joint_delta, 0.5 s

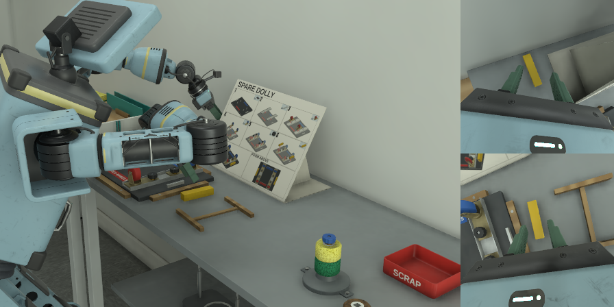R joints 120 16 -96 120 -120 88 97, 453 0 77, 49 6 -87, 14 -99 1, 41. L joints 137 51 -123 75 -74 40 3, 697 385 108, 56 -18 -81, -29 -96 2, 56. Torso joints 399. Base. Camera -103 -1701 809, 35 87 -35, 93 -37 0

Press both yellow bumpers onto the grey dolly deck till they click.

R498500498500498499500500 L499484489528324482776500 T501 B500500500
